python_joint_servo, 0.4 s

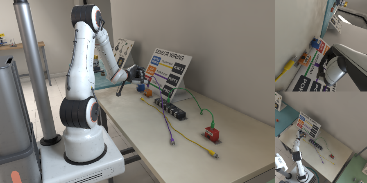R joints -53 20 123 -155 50 66, 579 429 97, 92 -20 -33, 21 98 0, 0, tips 24 54 154, 26 75 157, 9 62 99, -14 58 89, -30 57 80. Torso joints 464. Base. Camera -37 -745 529, 38 85 -35, 90 -43 -4
arm.servo_j([-0.922, 0.345, 2.155, -2.699, 0.874, 1.154])
arm.gripper.move(0.000)
arm.move_thumb(0.024, 0.054, 0.154)
arm.move_index(0.026, 0.075, 0.157)
arm.move_middle(0.009, 0.062, 0.099)
arm.move_ring(-0.014, 0.058, 0.089)
arm.move_little(-0.030, 0.057, 0.080)
torso.move(0.464)
base.move(0.000, 0.000, 0.000)

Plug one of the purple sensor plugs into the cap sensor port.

arm.servo_j([-0.922, 0.368, 2.152, -2.717, 0.892, 1.166])
arm.move_thumb(0.024, 0.057, 0.153)
arm.move_index(0.027, 0.071, 0.155)
arm.move_middle(0.008, 0.062, 0.099)
